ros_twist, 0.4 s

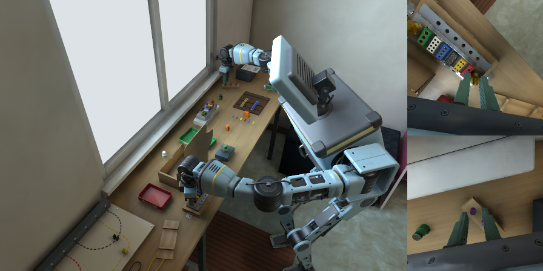R 234 -851 832, 1 -1 -100, -66 -75 0, 25. L 636 35 842, 0 1 -100, 21 98 0, 18. Base. Camera 756 835 1941, -16 -73 -67, -97 22 -1

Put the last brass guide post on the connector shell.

right_twist: {linear: {x: 0.000, y: 0.000, z: 0.000}, angular: {x: 0.00, y: 0.00, z: 0.00}}
right_gripper: {position: 0.025}
left_twist: {linear: {x: -0.002, y: -0.002, z: 0.002}, angular: {x: 0.00, y: 0.00, z: -0.57}}
left_gripper: {position: 0.033}
cmd_vel: {linear: {x: 0.000, y: 0.000}, angular: {z: 0.000}}
